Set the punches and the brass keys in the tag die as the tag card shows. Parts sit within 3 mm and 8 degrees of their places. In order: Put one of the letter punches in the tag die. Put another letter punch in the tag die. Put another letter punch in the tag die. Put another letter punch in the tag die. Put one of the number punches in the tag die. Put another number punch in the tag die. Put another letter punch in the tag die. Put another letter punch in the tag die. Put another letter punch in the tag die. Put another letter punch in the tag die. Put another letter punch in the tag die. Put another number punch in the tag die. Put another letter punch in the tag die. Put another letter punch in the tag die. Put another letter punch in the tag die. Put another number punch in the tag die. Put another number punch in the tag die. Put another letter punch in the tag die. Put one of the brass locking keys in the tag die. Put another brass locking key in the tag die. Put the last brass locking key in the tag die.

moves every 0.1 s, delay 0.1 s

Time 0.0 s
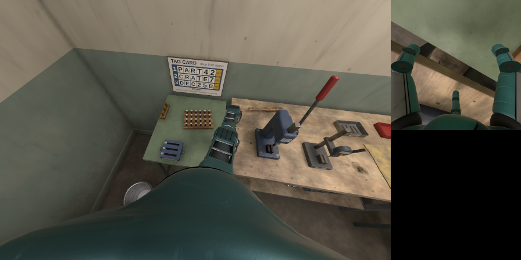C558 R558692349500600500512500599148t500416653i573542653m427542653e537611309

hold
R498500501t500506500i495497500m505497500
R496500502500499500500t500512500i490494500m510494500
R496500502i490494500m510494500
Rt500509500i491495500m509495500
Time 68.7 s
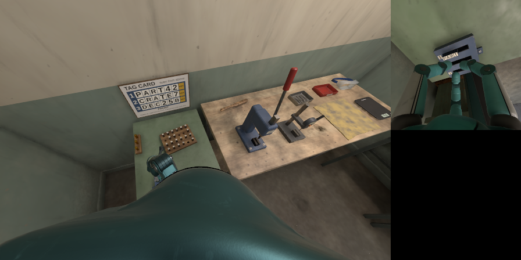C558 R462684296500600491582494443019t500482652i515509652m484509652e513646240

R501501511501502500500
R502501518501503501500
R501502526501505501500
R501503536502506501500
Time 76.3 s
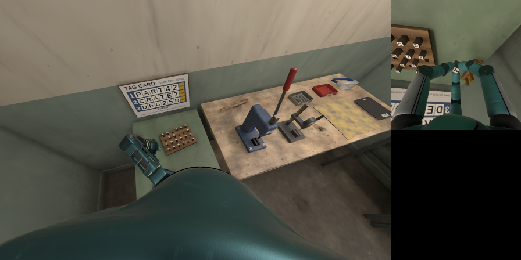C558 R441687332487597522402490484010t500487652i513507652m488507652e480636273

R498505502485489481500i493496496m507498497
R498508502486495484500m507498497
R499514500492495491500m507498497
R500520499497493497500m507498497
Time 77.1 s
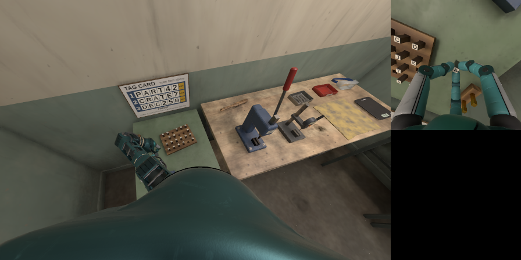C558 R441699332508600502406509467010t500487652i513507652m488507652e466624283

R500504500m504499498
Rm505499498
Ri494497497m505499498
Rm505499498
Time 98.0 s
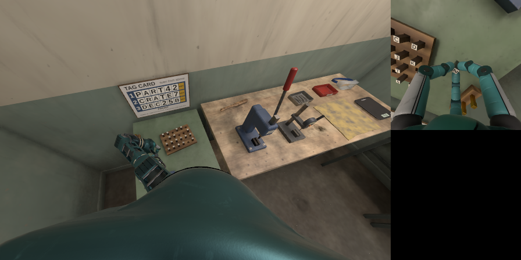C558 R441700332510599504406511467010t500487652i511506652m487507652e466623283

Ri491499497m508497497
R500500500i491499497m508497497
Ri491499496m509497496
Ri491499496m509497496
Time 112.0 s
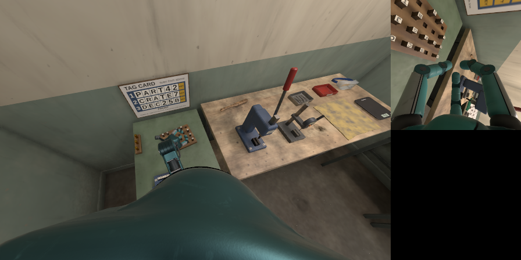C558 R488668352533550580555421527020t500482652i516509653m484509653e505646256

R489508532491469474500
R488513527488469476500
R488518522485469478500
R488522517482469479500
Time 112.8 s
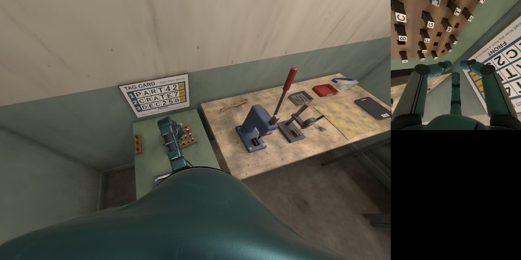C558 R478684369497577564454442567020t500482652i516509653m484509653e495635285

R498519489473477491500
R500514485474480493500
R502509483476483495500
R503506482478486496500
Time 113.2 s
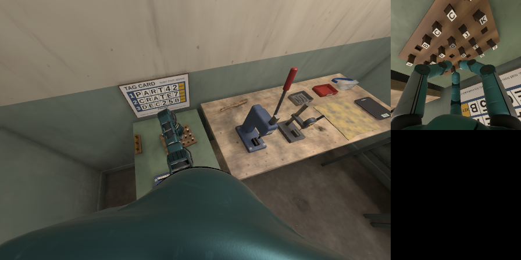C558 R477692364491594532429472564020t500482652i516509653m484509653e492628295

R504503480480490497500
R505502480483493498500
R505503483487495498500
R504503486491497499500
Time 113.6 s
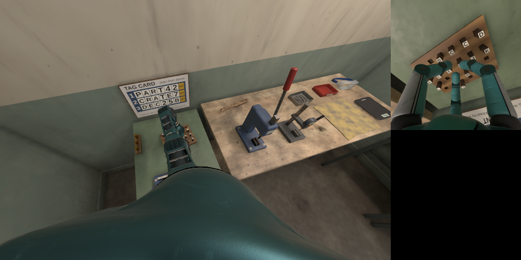C558 R479694354493600499417495556020t500482652i516509653m484509653e489618305

R502504491
R501505495500500501500
R500504498
hold
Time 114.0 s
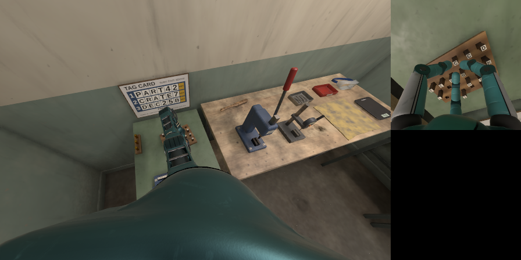C558 R480696350493600493416498554020t500482652i516509653m484509653e490619304

R500500500
hold
hold
R501503500501501500500
R501507500502501500500
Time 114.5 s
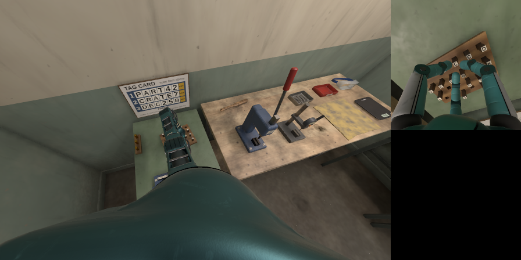C558 R480696350493600494416497555020t500482652i516509653m484509653e490620303

R501510500
R500511500501500501500
R500509500
R500507500t500502500i497498500m503498500
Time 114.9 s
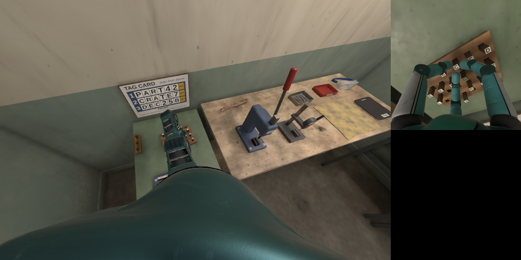C558 R480700350492600496417496555020t500482652i516509653m484509653e490619304

R500505501t500504501i495497500m505497500
R500503500
R500501500t500505500i495497500m505497500
Rt500502499i498499499m502499499
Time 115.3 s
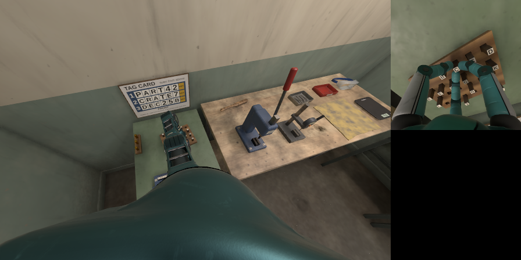C558 R480702350492600496417496555013t500485653i513507653m488507653e489618305

Rt500505497i494496496m506497496
Rt500508496i490494494m510494494
R500500500t500509495i489493493m511494493
R500496500t500507497i491495495m510494495
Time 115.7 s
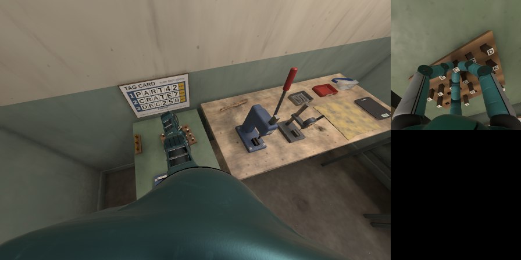C558 R480702350492600496417496555010t500486652i511507652m489507652e489618305

R500490500500500499500m509495496
R500482500497499499500t500506497i492496496m508495496
R499478501494498499500i493496496
R497482506497494501500t500506497
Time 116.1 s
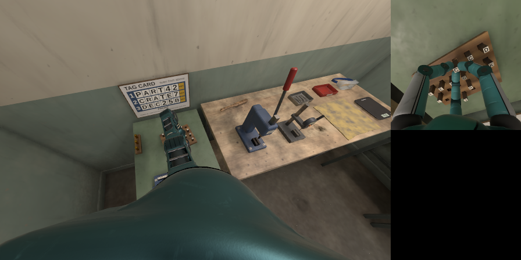C557 R480696351493599492416499554010t500486652i511506652m489507653e489617306

R494489509502492503500m507496496
R494495506508492505500i493496497
R495497501512494507500
R497498496514495507500
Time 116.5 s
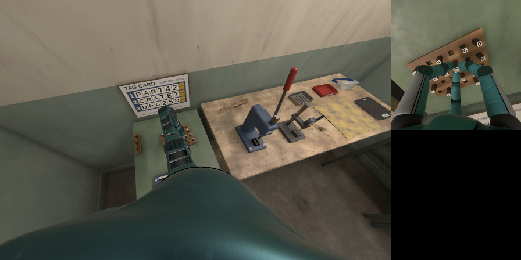C558 R477693353488599498411490545010t500486652i512507652m489507652e490620302

R498499497514495507500
R497498496514494507500
R493491488514486509500
R489484476515476510500
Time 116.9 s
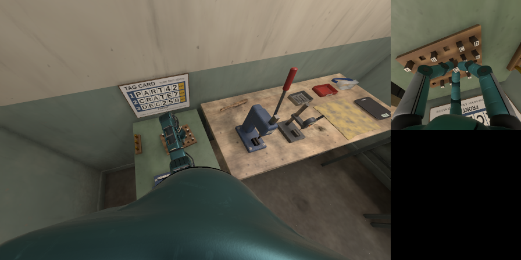C558 R475690350474595518409470527010t500486652i511507653m489507652e496636283

R485486471511468508500
R481493470505462505500
R481498470503459501500
R483500468503458499500
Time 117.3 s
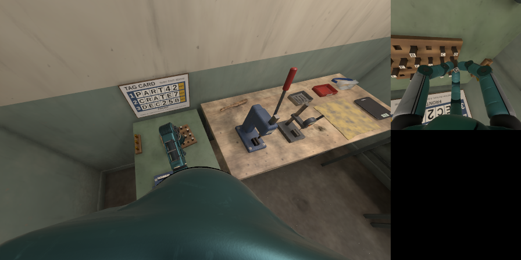C557 R467686338458590509412462473010t500486652i511507653m489507652e500643269

R487500466504459498500
R490500464505459497500
R493500461506459496500
R495500461506460495500
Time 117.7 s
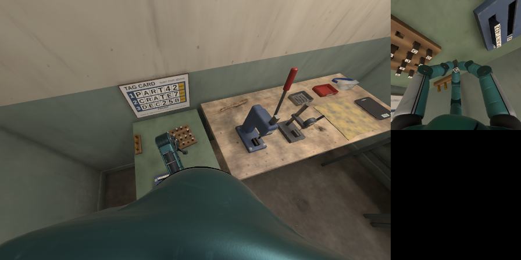C558 R463687321463593490444470423010t500486652i511507653m489507652e504645257

R496500462507460494500
R496500463508459493500
R496500465508461493500
R497500466508462494500
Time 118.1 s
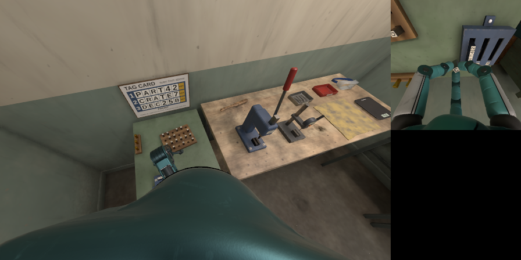C558 R461687306479597484489482402010t500486652i511507653m489507652e508647248

R497500469508465494500
R496499472507468495500
R495499476506472496500
R494501479506475497500
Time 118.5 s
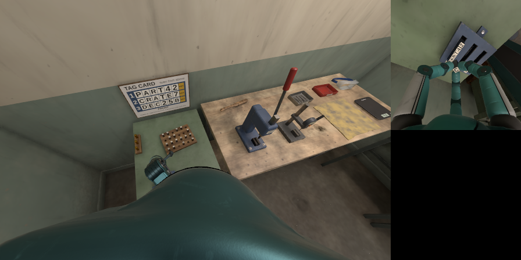C557 R460686293495599490539492408010t500486652i511507653m489507652e515646240

R494502483506478497500
R495503485505481498500
R496505487503484498500
R496507490503488499500
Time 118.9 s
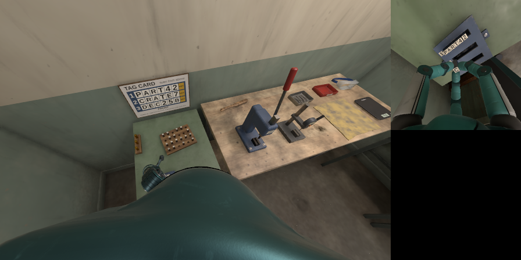C558 R458688285503600499568497426010t500486652i511507653m489507652e521646237

R497508494502492500500
R499507496
R500504498500499500500
hold
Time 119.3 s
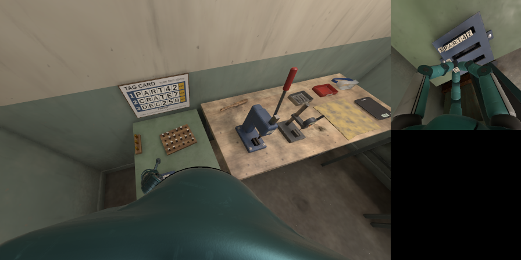C558 R457691284503600501573499432010t500486652i511507653m489507652e523645236

hold
R500503500500499500500
R500506500500498500500
R500509500
R500512500
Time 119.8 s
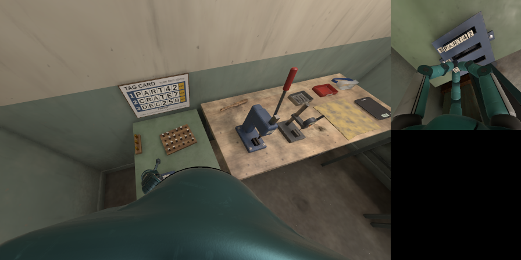C558 R457692284503600501574499433010t500486652i511507653m489507652e524645236

R499513500
R499512499501500500500
R499510499
R499509499
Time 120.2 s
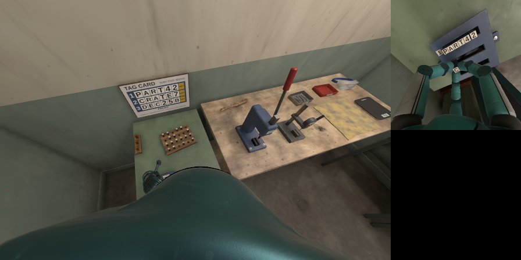C558 R457697283503600502574499433010t500486652i511507653m489507652e524645236

R499507500
R499505501
R500504501
R500503500
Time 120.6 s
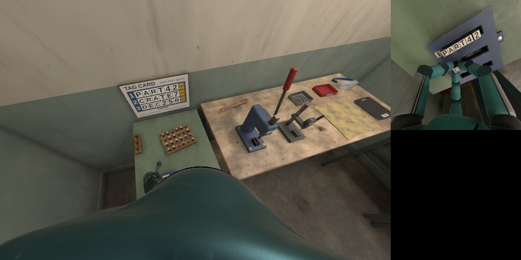C558 R456701283503600502574499433010t500486652i511507653m489507652e524645236

hold
hold
R500500500t500504498i495497497m505496497
Rt500501499i498499499m502499499
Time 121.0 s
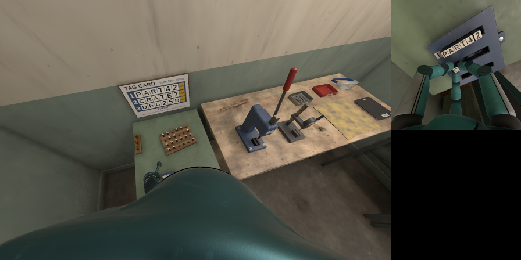C558 R456701283503600502574499433010t500486652i511507653m489507652e524645236

Rt500499500i501500500m499500500
Rt500499500i501501500m499501500
Rt500498500i502501500m498501500
Rt500498500i502501500m498501500
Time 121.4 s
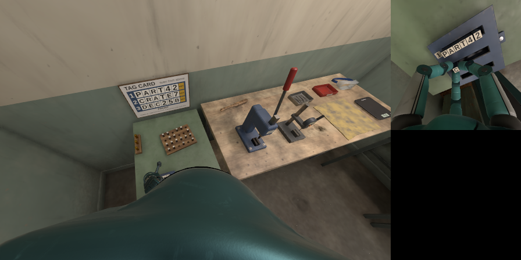C558 R456701283503600502574499433014t500484653i513507653m487508653e524645236

Rt500497500i503501500m498501500
Rt500499500i503502500m498501500
Rt500499500m498501500
hold
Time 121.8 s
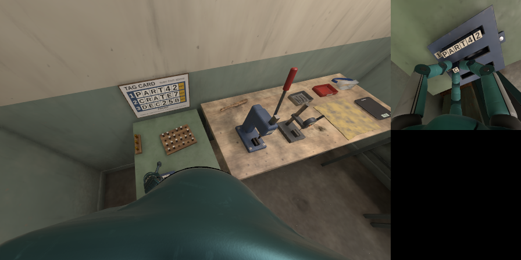C558 R456702283503600502574499433019t500482653i515509653m485509653e524645236

hold
R500496500
R500491500
R500483501
R501478505499503500500
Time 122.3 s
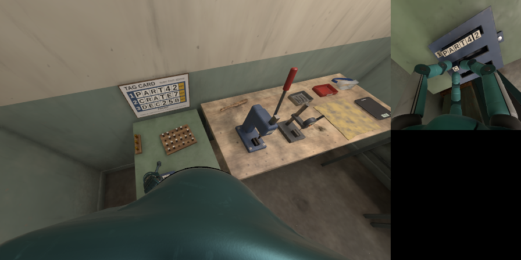C558 R456699283503600502574499433021t500482652i516509653m484509653e524645236

R503478517499514500500
R505482529498524500500
R506490540498533501500
R507496547498539502500
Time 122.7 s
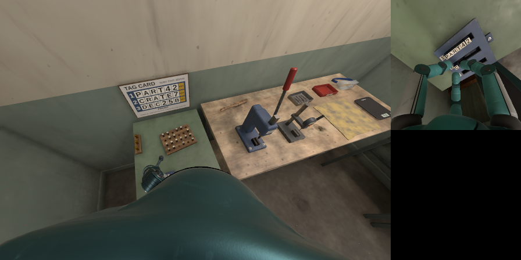C557 R457691290502600500560498420021t500481652i516509653m484509653e519646238

R508498549498541502500
R509498549499541502500
R509499549500541502500
R508499549500541502500
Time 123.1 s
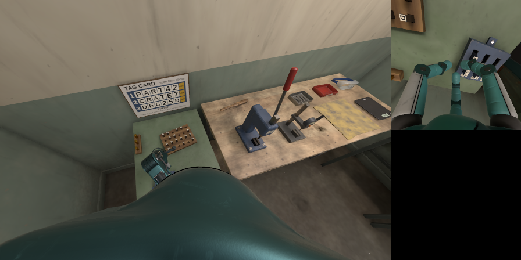C558 R461689311497600496504496400021t500481652i516509653m484509653e507646248

R508499550500541502500
R508499550500541502500
R508498548501540502500
R508498545502538502500
